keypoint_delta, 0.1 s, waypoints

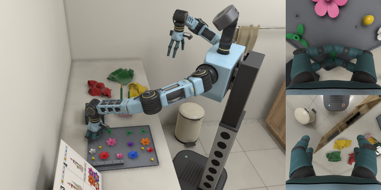R 244 666 1387, 0 100 0, -53 0 -85, 112, tips 19 -66 131, 19 66 131, -19 66 131, -19 -66 131. L -205 1015 958, 0 100 1, -48 0 -88, 0, tips 19 7 107, 19 -6 108, -19 -9 108, -19 10 108. Base. Camera 1855, 3 59 81, 100 -6 0

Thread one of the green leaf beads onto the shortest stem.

R500500500 L501490501501500500502500499t500499499i500502499m500503499r500497499 B500500500
